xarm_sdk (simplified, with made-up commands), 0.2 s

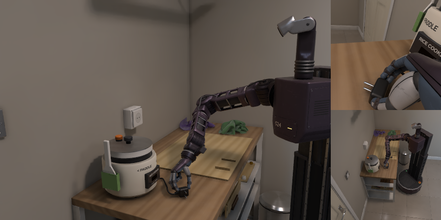R 477 -134 35, 0 45 -89, 100 0 0, 35, tips 13 15 104, 20 63 105, 5 63 105, -9 36 48, -18 35 43. Base. Camera 849 825 588, -30 -93 -22, -95 31 -3
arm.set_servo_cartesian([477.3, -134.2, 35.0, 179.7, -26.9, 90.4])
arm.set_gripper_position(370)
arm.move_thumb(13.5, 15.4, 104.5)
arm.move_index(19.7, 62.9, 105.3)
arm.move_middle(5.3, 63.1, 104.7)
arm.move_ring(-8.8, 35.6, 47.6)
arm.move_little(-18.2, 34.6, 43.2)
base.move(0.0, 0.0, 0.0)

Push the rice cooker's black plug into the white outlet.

arm.set_servo_cartesian([477.4, -134.1, 33.9, 179.8, -26.8, 90.5])
arm.set_gripper_position(205)
arm.move_thumb(16.6, 47.8, 92.6)
arm.move_index(18.6, 47.1, 101.3)
arm.move_middle(4.5, 47.1, 99.9)
arm.move_ring(-8.8, 36.6, 47.6)
arm.move_little(-17.6, 33.9, 43.7)
base.move(0.0, -0.3, 0.0)
